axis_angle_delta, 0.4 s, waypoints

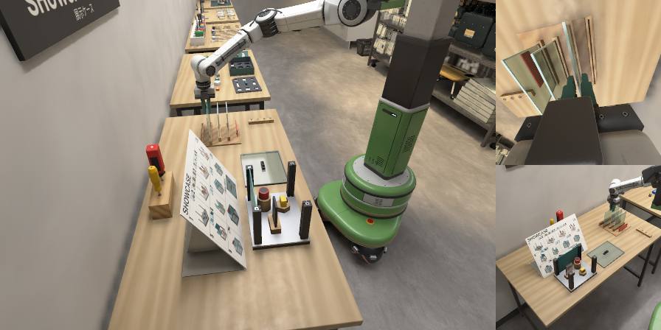R 826 -381 150, 0 0 -100, 94 -35 0, 14. Base. Camera 1187 867 768, -33 -73 -60, -90 44 -4

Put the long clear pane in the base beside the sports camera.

position: 0.0 -0.1 0.1; gripper: 0.0
base: 0.0 0.0 0.0
